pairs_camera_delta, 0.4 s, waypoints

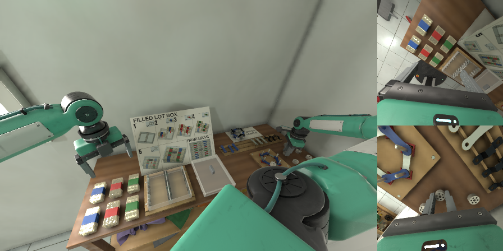R 589 159 757, 0 82 58, 29 -55 78, 25. L -261 128 431, 0 82 58, 73 -40 56, 110. Base. Camera 589, 0 -82 -58

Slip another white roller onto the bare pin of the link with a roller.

R: position x=-19 y=-34 z=-44 rotation rx=+0.3 ry=-0.5 rz=-0.8 grip=-25 | L: position x=+0 y=+0 z=+0 | base forward=+0 left=+0 turn_left=+0.0
